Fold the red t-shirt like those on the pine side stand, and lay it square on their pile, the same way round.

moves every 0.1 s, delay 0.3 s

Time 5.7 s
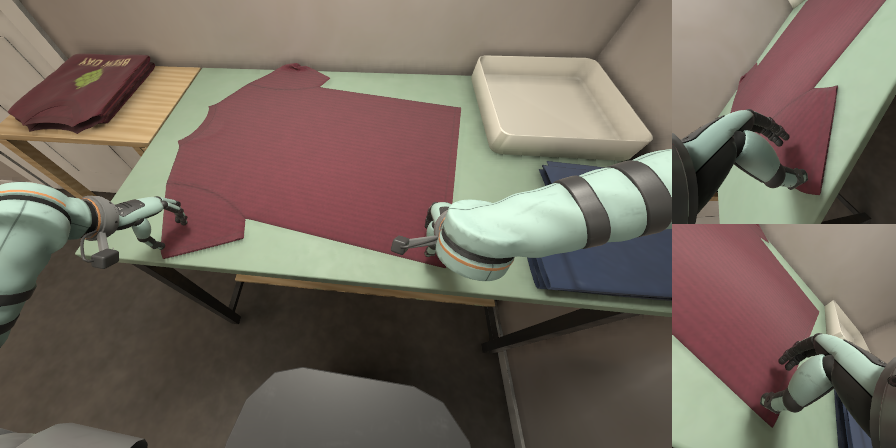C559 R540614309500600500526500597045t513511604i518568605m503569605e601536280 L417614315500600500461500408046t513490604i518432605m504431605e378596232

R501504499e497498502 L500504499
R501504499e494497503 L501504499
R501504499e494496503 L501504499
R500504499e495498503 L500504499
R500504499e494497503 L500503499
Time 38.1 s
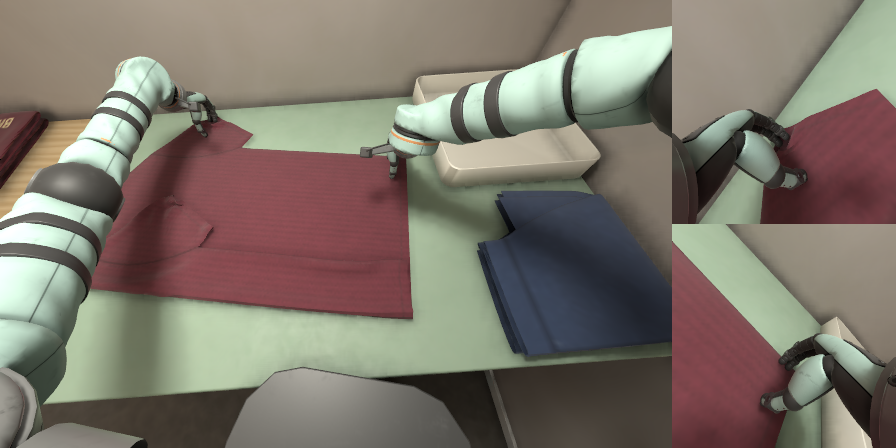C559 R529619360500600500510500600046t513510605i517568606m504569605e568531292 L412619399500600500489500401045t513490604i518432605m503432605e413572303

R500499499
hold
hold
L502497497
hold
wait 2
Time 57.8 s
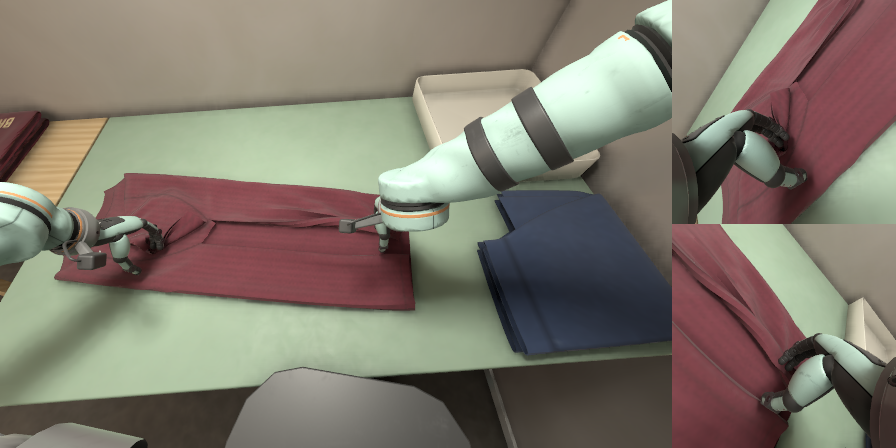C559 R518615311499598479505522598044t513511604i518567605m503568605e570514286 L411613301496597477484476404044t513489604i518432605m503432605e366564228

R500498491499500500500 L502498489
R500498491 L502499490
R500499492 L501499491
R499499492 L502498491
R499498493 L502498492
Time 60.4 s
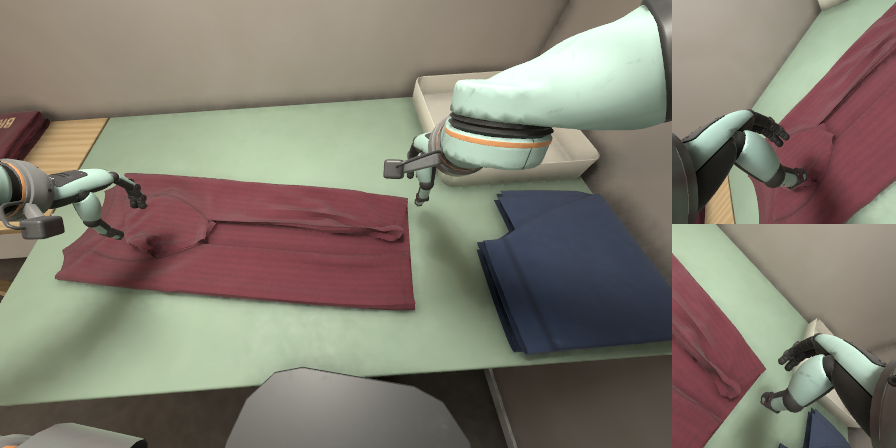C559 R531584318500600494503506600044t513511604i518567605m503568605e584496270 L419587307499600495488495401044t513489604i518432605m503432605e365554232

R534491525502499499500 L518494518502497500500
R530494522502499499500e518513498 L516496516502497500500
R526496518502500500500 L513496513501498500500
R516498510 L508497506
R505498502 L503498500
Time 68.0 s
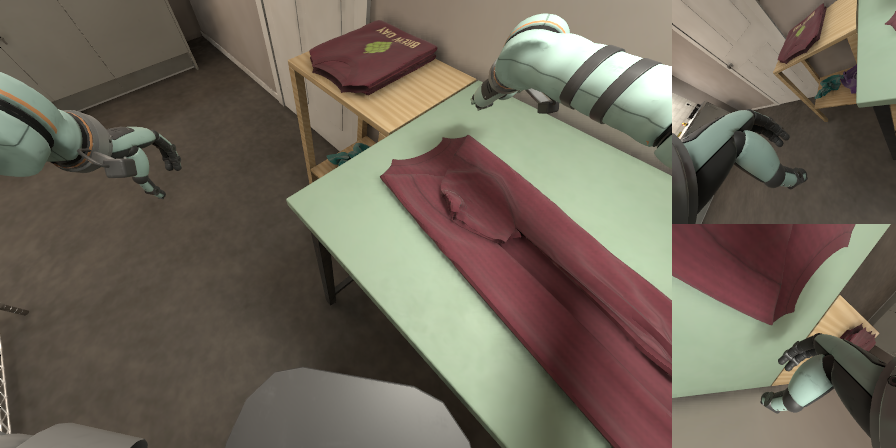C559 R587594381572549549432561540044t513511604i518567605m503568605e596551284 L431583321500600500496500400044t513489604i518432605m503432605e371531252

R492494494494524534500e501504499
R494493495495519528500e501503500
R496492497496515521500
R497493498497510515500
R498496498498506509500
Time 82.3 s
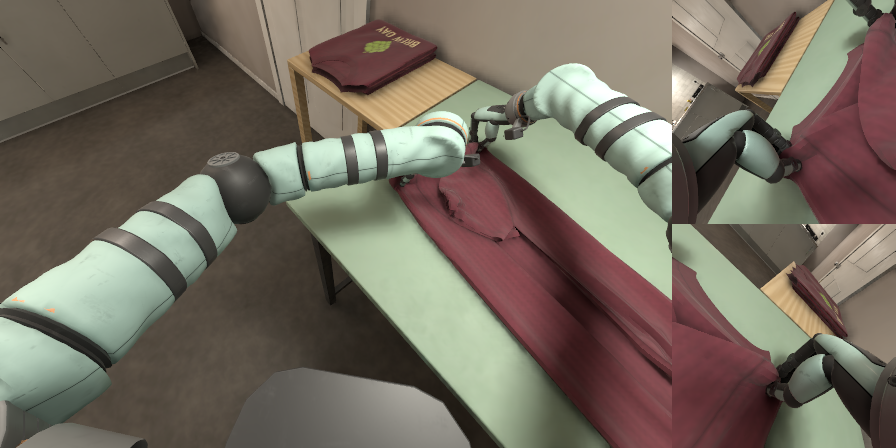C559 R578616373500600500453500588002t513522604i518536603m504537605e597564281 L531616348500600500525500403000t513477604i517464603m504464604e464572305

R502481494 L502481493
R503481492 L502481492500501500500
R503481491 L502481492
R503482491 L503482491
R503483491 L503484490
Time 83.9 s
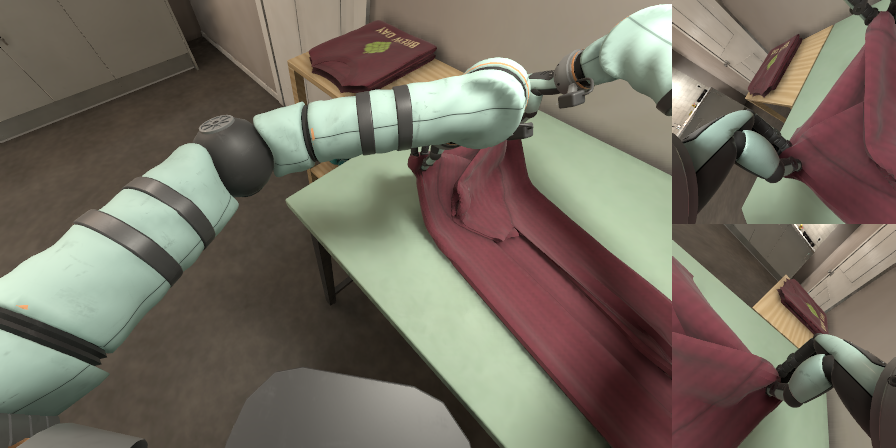C559 R583595364500600500452500588002t513522604i518536603m504537605e610554273 L536595339499600500523500403000t513477604i517464603m504464604e468560307

hold
R501493495 L500493496
R502487492 L502488492501501499500e502489501
R504484489 L504484488e502481502
R505482487 L504482486e504482500
R506481486 L505481486499501500500
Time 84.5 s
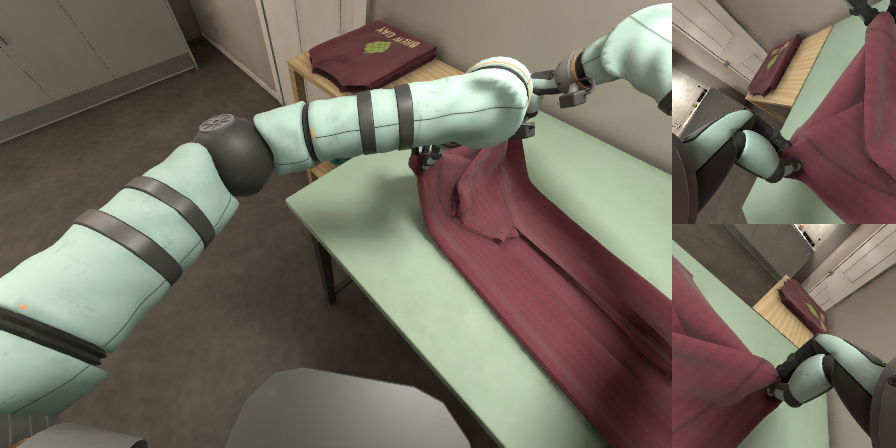C559 R583594363500600500452500588002t513522604i518536603m504537605e611553272 L537594339499600500523500403000t513477604i517464603m504464604e468559307

R506480485 L506480485
R507480484 L507480483500502500500e507481498
R508479483e509488488 L507480482e507476497
R507479482 L507479482500501499500e507477496
R507479482 L507479482e508477494
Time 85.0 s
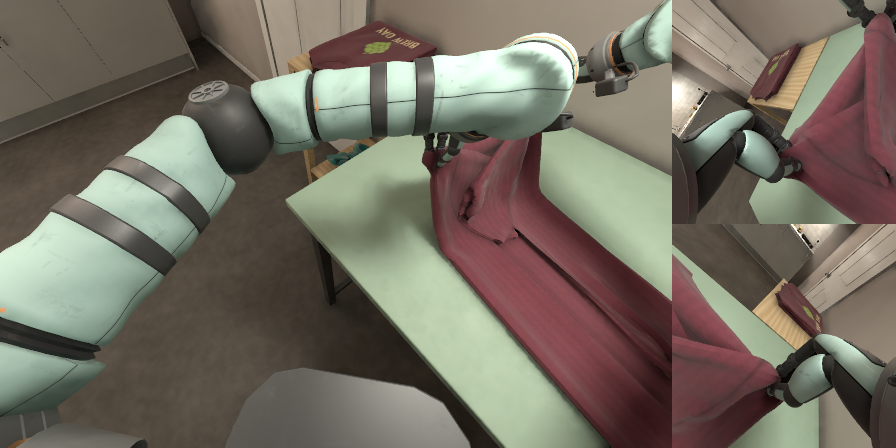C559 R587585357500600500452500588002t513522604i518536603m504537605e616548266 L540585332500600500521500402000t513477604i517464603m504464604e470550307

R508481482 L507481481500501500500e510475492
R508482483 L508482482500502500500e509475491
R508484484 L508484483499502500500e508478491
R507485485 L506486484e508478490
R505488486 L505487487500501500500e506482491
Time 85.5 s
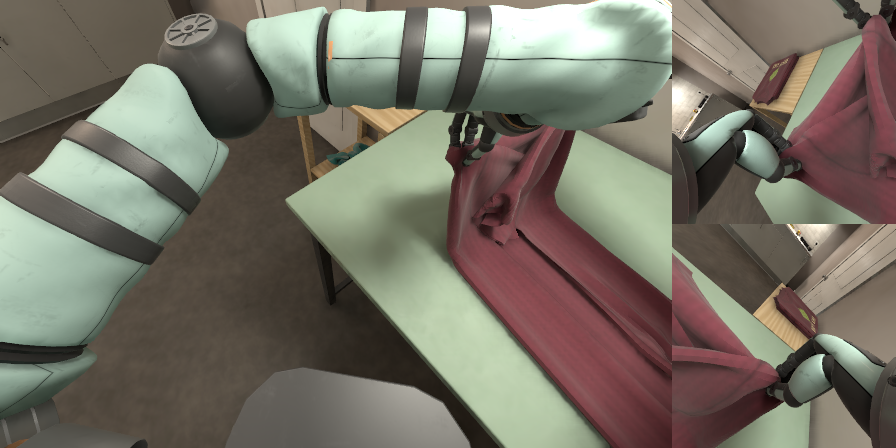C559 R592575348500600500452500588002t513522604i518536603m504537605e622542258 L545575323500600501519501402000t513477604i517464603m504464604e474535304

R504489488 L504489489e505489493
R502493493 L501494493
hold
hold
R499499500500501500500 L499498500
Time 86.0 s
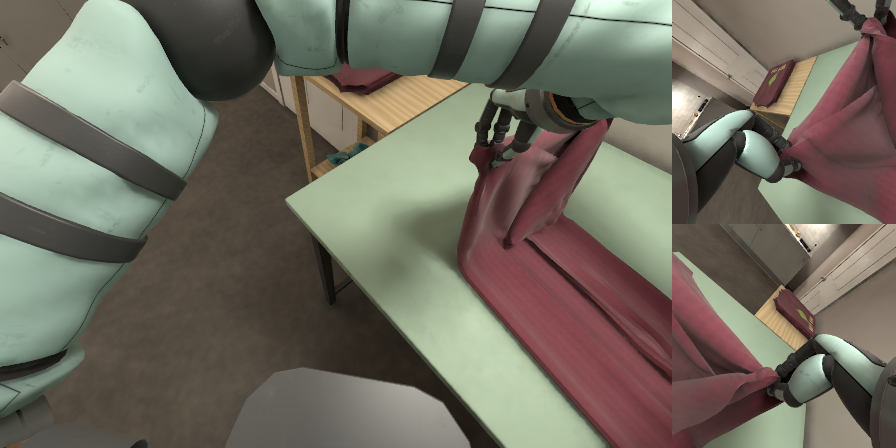C559 R596568340500600500452500588002t513522604i518536603m504537605e625538251 L549568315500600501516501401000t513477604i517464603m504464604e478523299

hold
R499498498500500500500
hold
B495496500
B486490500
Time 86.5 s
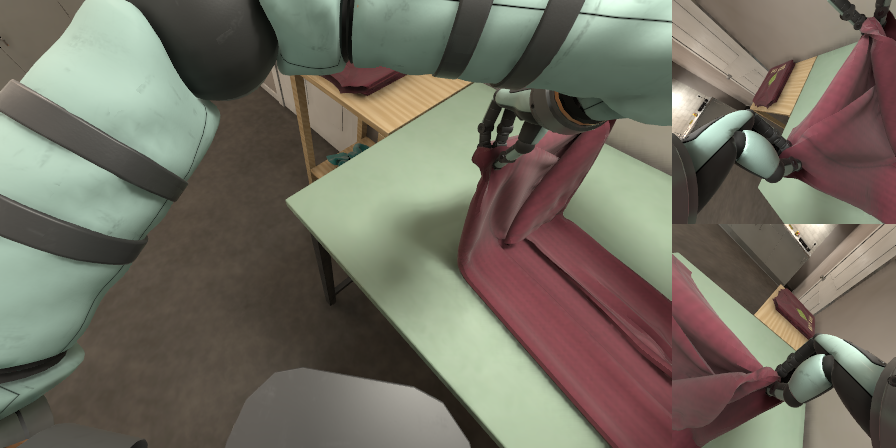C559 R596568340500600500453500588002t513522604i518536603m504537605e625538250 L549568315500600500516500401000t513477604i517464603m504464604e478523299

B477483501
B469477501
B462471501
B456467500
B451464500
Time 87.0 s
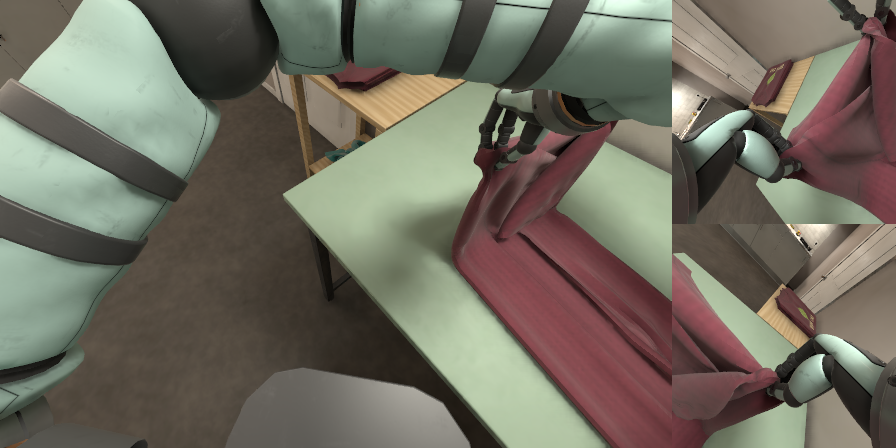C559 R596568339500600499453500588002t513522604i518536603m504537605e626537248 L550568314500600500517500401000t513477604i517464603m504464604e479522296

B449463501
B450463501
B451464501
B454466501
B460470501
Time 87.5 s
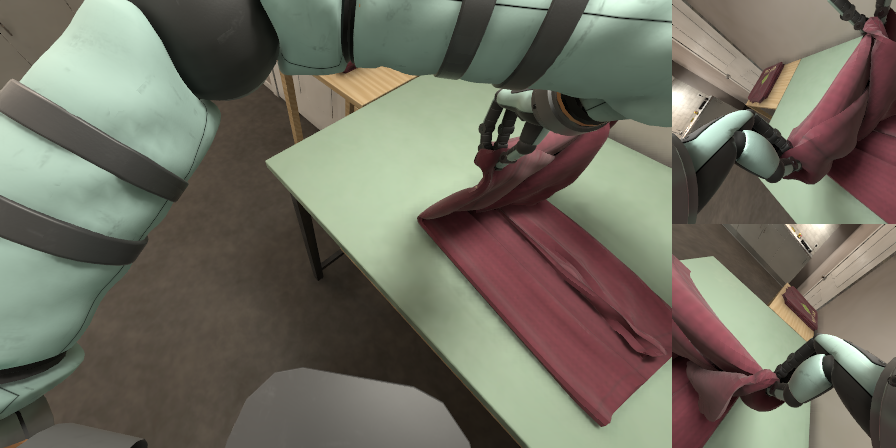C559 R596568340500600500453500588002t513522604i518536603m504537605e625538250 L549568315500600500516500401000t513477604i517464603m504464604e478523298

B466475500
R497499502 B474480500
B483487500
B493495500
hold
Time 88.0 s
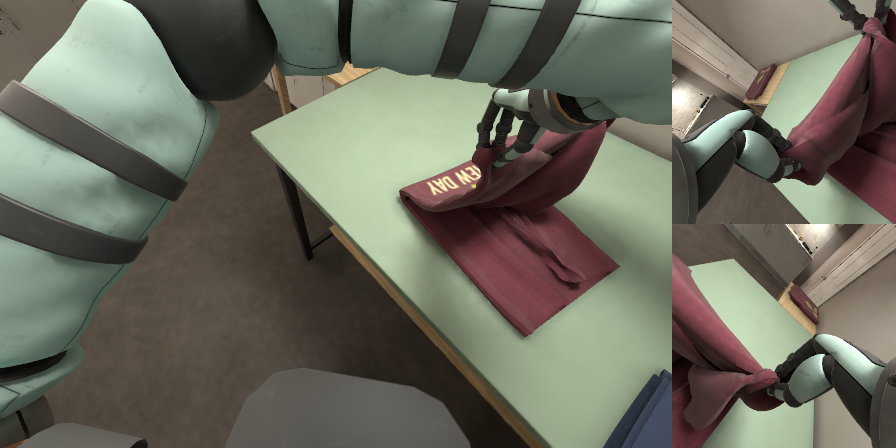C558 R596568341500600500453500588002t513522604i518536603m504537605e624538252 L549568316500600501516501401000t513477604i517464603m504464604e477523300

hold
hold
hold
hold
hold
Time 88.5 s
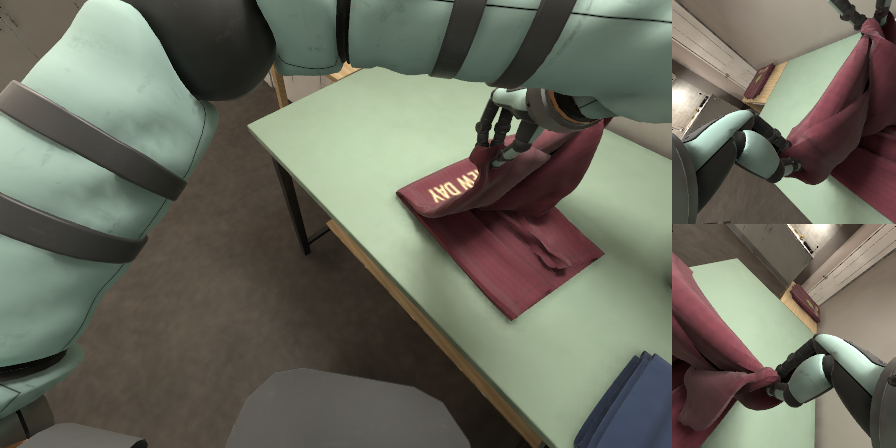C559 R596568340500600500453500588002t513522604i518536603m504537605e625538251 L549568315500600500517500401000t513477604i517464603m504464604e478523299

hold
hold
hold
hold
hold
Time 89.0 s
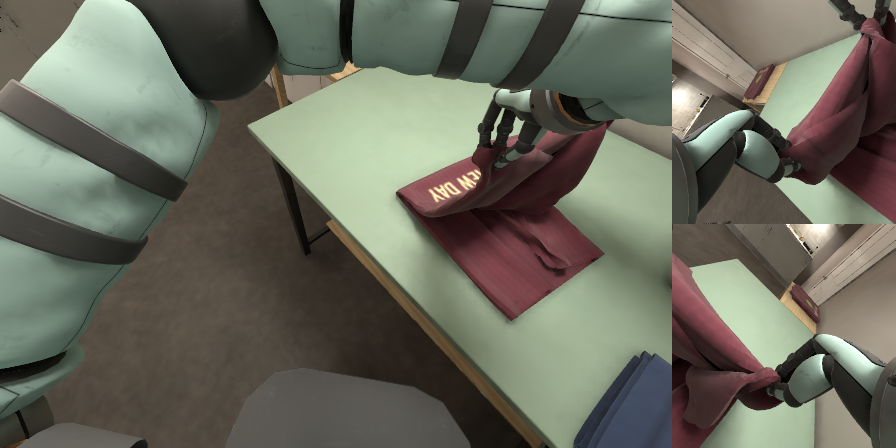C559 R596568340500600500453500588002t513522604i518536603m504537605e625538251 L549568315500600501516501401000t513477604i517464603m504464604e478523299

hold
hold
hold
hold
hold
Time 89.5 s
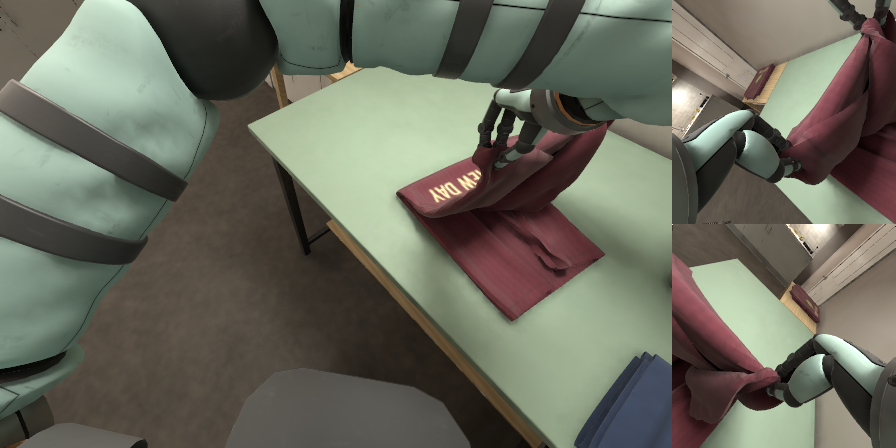C559 R596568340500600500453500588002t513522604i518536603m504537605e625538251 L549568315500600501516501401000t513477604i517464603m504464604e478523299

hold
hold
hold
hold
hold
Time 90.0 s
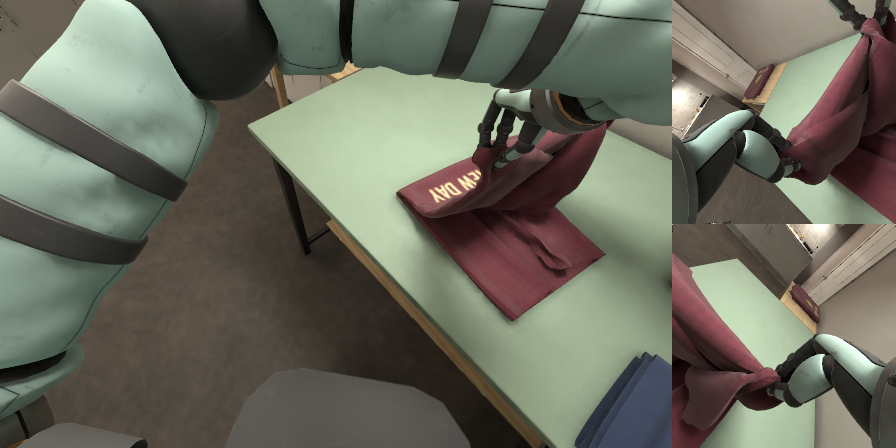C559 R596568340500600500453500588002t513522604i518536603m504537605e625538250 L549568315500600500516500401000t513477604i517464603m504464604e478523299

R496493500 L495497501500501500500
R492488501 L492496502500503500500
R489486502 L490496503500504500500
R488486502 L488496503500504500500
R488489500 L488497500500504500500
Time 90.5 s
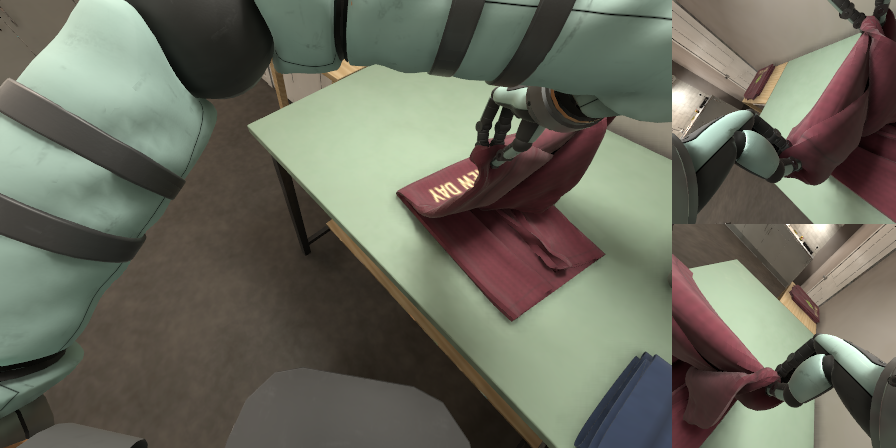C559 R595566340500600500453500588002t513522604i518536603m504537605e625538251 L548567316500600501515501401000t513477604i517464603m504464604e477523299

R487493498 L488499498500505500500
R486496496 L488501497499505500500
R484498494 L487504496499504500500
R483498492 L485507494500503500500
R483498491 L485510492500503500500
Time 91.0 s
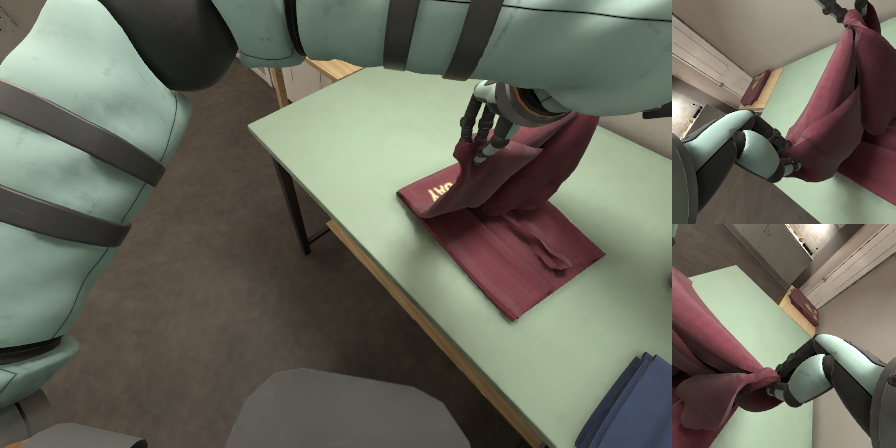C559 R589562341500600500453500588002t513522604i518536603m504537605e623536254 L543567316500600500506500400000t514476604i517464603m504464604e470523303

R484499490 L486511491500503500500
R485500490 L487512491500503500500e490510506
R486499490 L488511491e493511505
R488499491 L490509492499501501500
R493499494 L494504495
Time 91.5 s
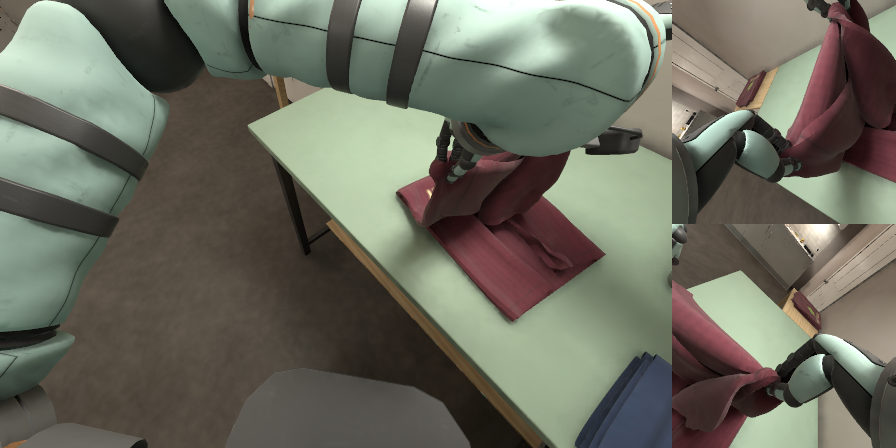C559 R580562337500600500453500588002t513522604i518536603m504537605e624535253 L535573313500600500500500400000t514476604i517464603m504464604e463525306

hold
L499499499500500500500
hold
hold
hold
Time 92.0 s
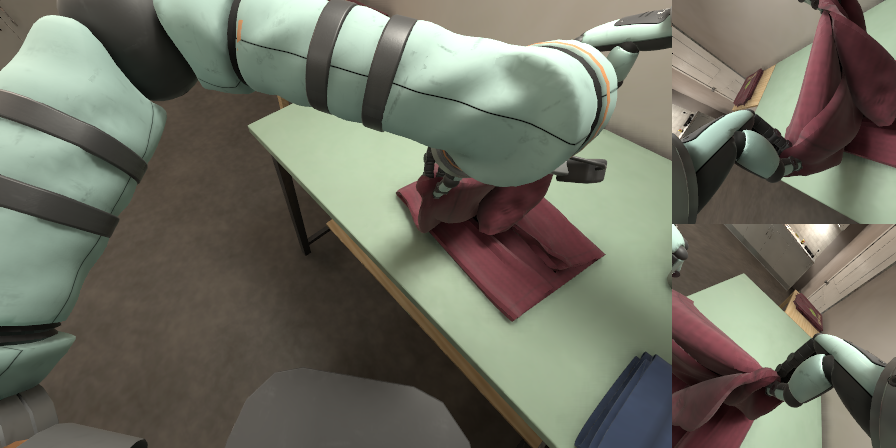C559 R577563334500600500453500588002t513522604i518536603m504537605e624534252 L532577311500600500498500400000t514476604i517464603m504464604e460528308

hold
hold
hold
hold
R499501499 L499498498
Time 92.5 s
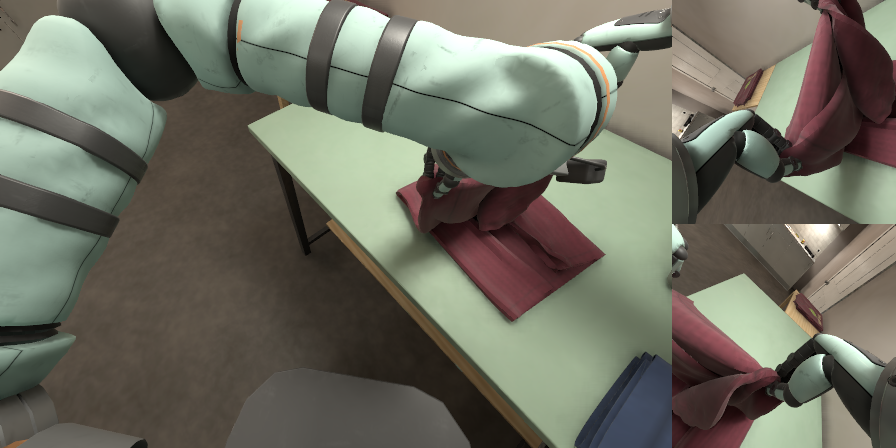C559 R577563334500600500453500588002t513522604i518536603m504537605e624534252 L532577311500600500498500400000t514476604i517464603m504464604e460528308

R500505498 L500497498
R502507498 L500497498
R502508498 L501497497501501499500
R503509498500501500500 L502498497
R504509497 L502498497
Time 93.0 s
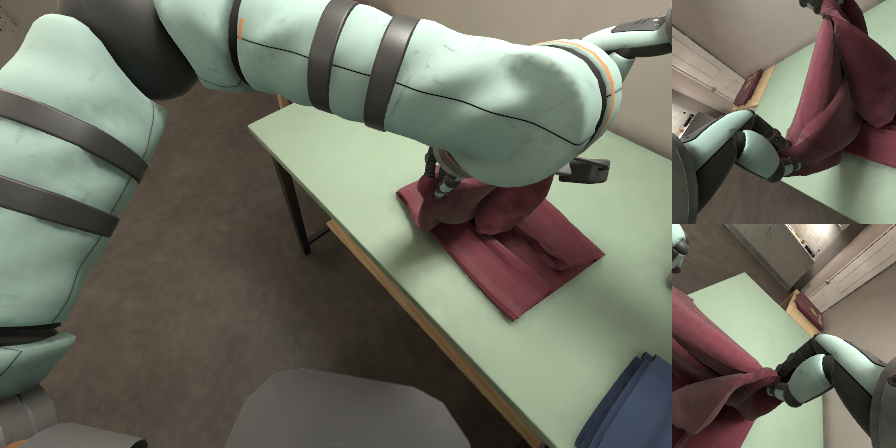C559 R577565334500600500453500588002t513522604i518536603m504537605e624535251 L533576310500600500498500400000t514476604i517464603m504464604e461528308

R504508497 L502498496
R505509497 L503498496
R507509497 L505499496
R509508497501500500500 L507500496501500500500
R510507497 L509501496
